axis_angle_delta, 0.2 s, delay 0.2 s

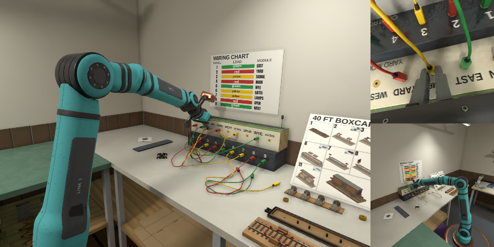R 835 -314 141, 61 -40 -68, 55 83 0, 11. Camera -335 -447 417, 95 22 -21, 22 -97 0

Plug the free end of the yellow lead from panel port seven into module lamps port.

position: 0.4 -0.3 -0.1; rotation: -0.29 -0.90 0.32 0.4; gripper: 0.0
